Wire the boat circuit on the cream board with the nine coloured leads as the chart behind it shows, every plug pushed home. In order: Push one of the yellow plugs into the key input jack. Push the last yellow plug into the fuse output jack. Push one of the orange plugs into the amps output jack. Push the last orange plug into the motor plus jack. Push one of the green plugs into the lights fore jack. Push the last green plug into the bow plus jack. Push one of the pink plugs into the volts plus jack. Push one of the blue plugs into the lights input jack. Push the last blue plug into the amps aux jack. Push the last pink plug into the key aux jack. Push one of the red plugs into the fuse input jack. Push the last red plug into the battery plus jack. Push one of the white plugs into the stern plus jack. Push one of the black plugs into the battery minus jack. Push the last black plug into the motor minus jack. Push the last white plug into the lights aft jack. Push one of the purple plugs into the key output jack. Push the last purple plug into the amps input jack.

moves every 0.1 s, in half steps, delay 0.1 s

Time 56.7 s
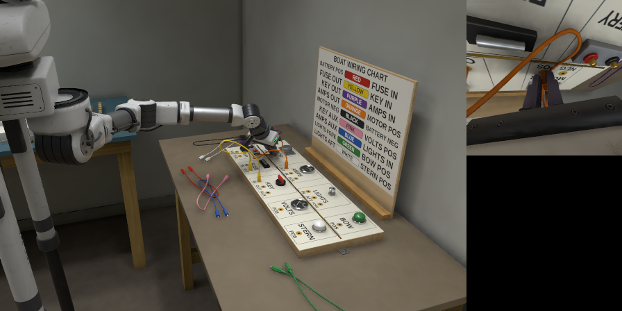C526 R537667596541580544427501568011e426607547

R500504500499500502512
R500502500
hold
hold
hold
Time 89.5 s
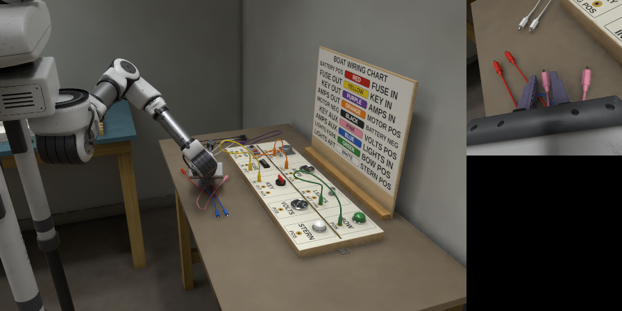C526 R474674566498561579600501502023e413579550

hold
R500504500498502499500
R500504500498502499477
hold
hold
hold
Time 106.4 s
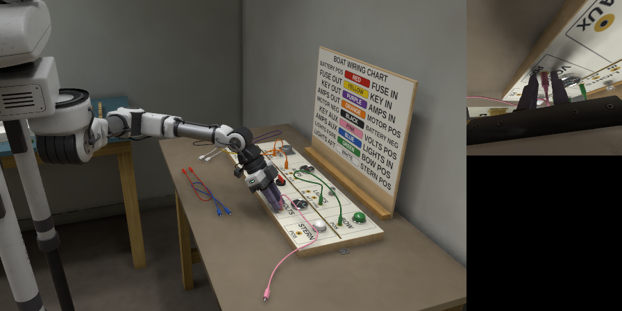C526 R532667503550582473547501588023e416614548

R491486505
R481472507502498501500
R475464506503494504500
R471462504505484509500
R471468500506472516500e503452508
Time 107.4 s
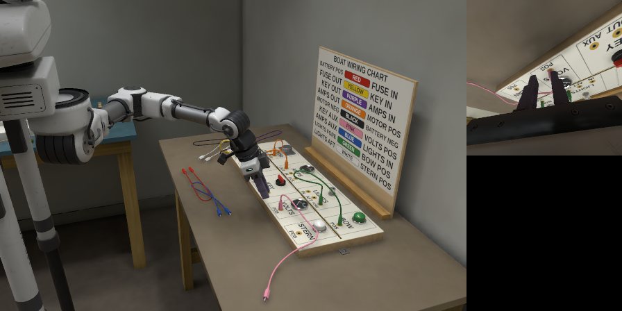C526 R521655501535593496509500600023e419598550

R469484485498446532500
R467486486495446533500
R464486487492448531500
R461488488488448530500
R460490492486448529500
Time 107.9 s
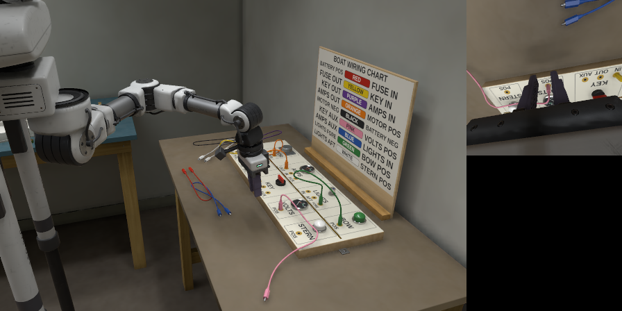C526 R512651498508600503463500593023e431592547

R461490493484446528500
R461492493481446526500
R461492494479448525500
R461492494476448522500e468500511
R461490494475448519500
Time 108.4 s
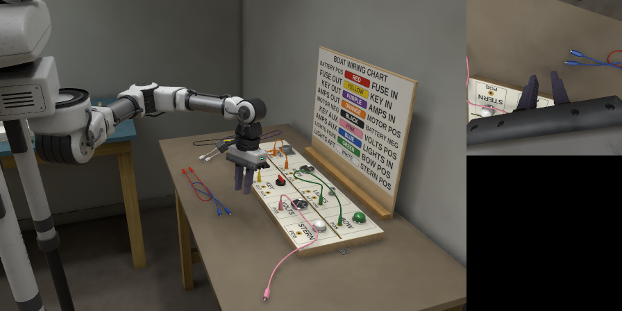C526 R502649496487598487425499567023e430594547

R461492497474446517500
R465494499471446515500
R470502503470448512500
R478512509469448509500
R484522515468448507500e421550502
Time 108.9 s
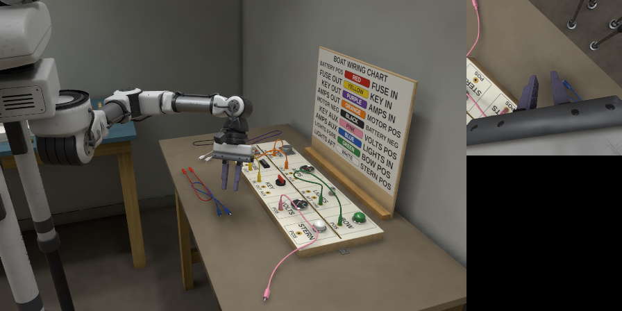C526 R494648496488590458404499526023e417599550

R488528521470446503500
R491532524469446501500
R492536525469448496500
R494534526469448494500
R492532525473452492500
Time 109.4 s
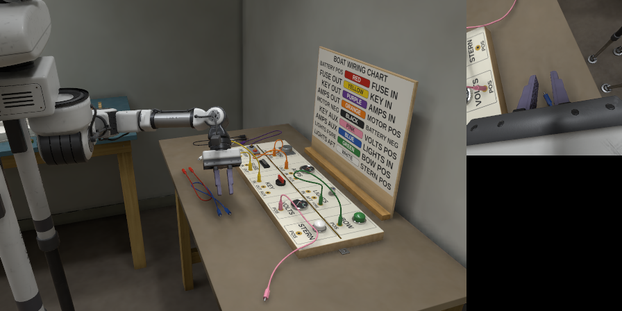C526 R491656501513575435402500481023e395615548

R493532528477456491500e420558464
R495534538483468494500e440544469
R496536545489478495500e463534476
R498530541495488497500e485520486
R500520529498496499500e495508496
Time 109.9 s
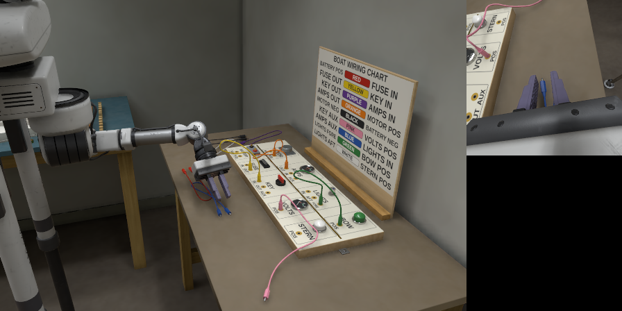C526 R490664509537562431412499452023e378628540

R501508516
hold
hold
hold
R504506497
R508514493500502500500
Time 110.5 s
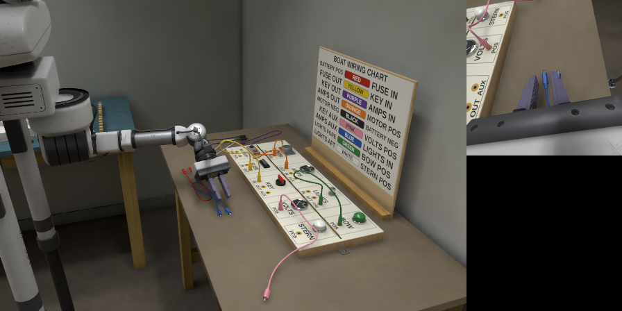C526 R490666512537562431412499452023e378629540

R515524487500504500500
R518532486500504500500
R514532489500504500500
R510526494
R504518497
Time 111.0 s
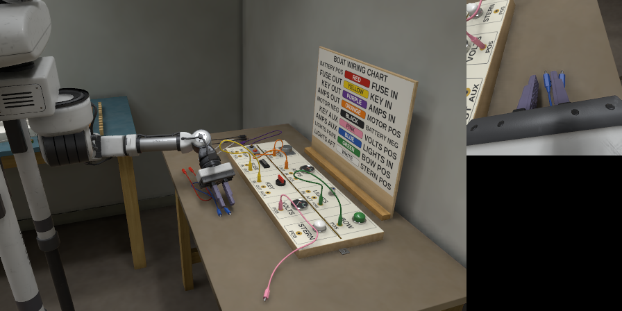C526 R493672510535562430411499454023e382632540

R501516498
R500512500
hold
hold
R500504500500500500477
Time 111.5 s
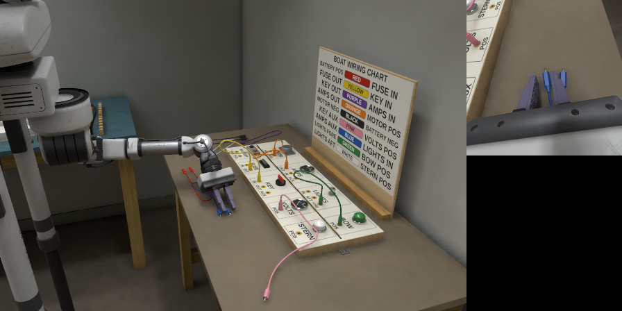C526 R494675509535562430411499455023e383634539

hold
hold
R502504501502500501500
hold
hold
R500504500
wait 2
R500492500
